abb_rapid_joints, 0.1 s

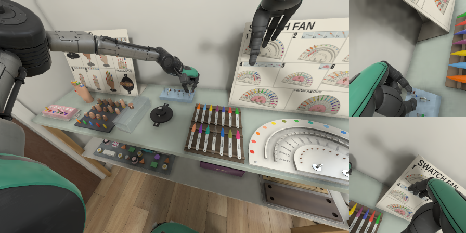R joints 111 17 -69 83 -120 97 -121, 602 4 257, 0 0 -100, 100 0 0, 96, tips 15 -12 123, 21 106 124, 4 106 125, -13 107 122, -28 104 102. L joints -47 139 40 87 107 -22 -4, 673 212 51, 18 9 -98, -79 61 -9, 6, tips 15 -32 124, 16 -62 126, 6 -44 74, -10 -40 66, -21 -39 60. Torso joints 162. Camera 181 37 404, 61 35 -71, 40 -91 -10
T_ROB_R: MoveAbsJ [110.8,16.8,-69.0,83.0,-119.7,96.9,-120.9], vmax, fine, tool0;
T_ROB_R: g_MoveTo 96.0;
T_ROB_R: Set_thumb [15.0,-12.0,123.1];
T_ROB_R: Set_index [21.1,105.6,124.2];
T_ROB_R: Set_middle [4.0,106.3,125.3];
T_ROB_R: Set_ring [-12.5,106.7,121.6];
T_ROB_R: Set_little [-28.1,104.3,102.2];
T_ROB_L: MoveAbsJ [-47.1,139.2,40.5,86.7,107.4,-21.7,-3.6], vmax, fine, tool0;
T_ROB_L: g_MoveTo 5.9;
T_ROB_L: Set_thumb [15.2,-31.8,124.1];
T_ROB_L: Set_index [15.9,-61.7,125.8];
T_ROB_L: Set_middle [6.1,-43.6,74.3];
T_ROB_L: Set_ring [-10.1,-40.1,65.8];
T_ROB_L: Set_little [-21.1,-39.3,59.6];
Set_torso [162.0];

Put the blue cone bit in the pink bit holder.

T_ROB_L: MoveAbsJ [-47.6,139.4,40.3,86.5,107.0,-21.1,-3.3], vmax, fine, tool0;
T_ROB_L: g_MoveTo 5.5;
T_ROB_L: Set_thumb [15.2,-31.9,124.0];
T_ROB_L: Set_index [15.8,-61.8,125.8];
T_ROB_L: Set_middle [6.5,-43.6,74.3];
T_ROB_L: Set_ring [-10.2,-40.1,65.4];
T_ROB_L: Set_little [-21.5,-39.2,59.1];
